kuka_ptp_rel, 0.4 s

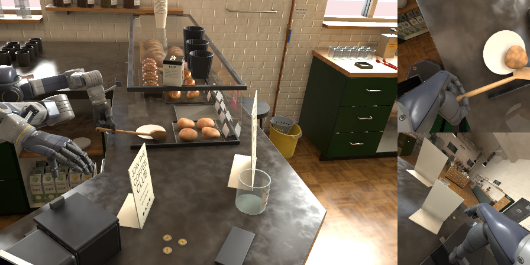R joints -6 109 61 100 -55 -99 -68, 457 -472 201, 36 -11 -93, 88 -29 38, 96, tips 15 -12 123, 21 106 124, 4 106 125, -13 107 122, -28 104 102. L joints 25 93 -72 88 87 -88 170, 534 3 48, 34 -76 -55, 6 -57 82, 1, tips 19 -34 107, 19 -56 108, 7 -45 62, -10 -43 55, -22 -42 50. Torso joints 492. Camera 645 -1258 750, 17 86 -49, 98 -17 5

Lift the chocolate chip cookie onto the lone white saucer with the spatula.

L: PTP_REL {A1 2.28, A2 -0.10, A3 0.92, A4 2.10, A5 0.50, A6 -0.87, A7 0.33}
L: GRIP(0.0)
L: SET_thumb({thumb_x -0.8, thumb_y 0.3, thumb_z -0.6})
L: SET_index({index_x 0.4, index_y 1.0, index_z -0.9})
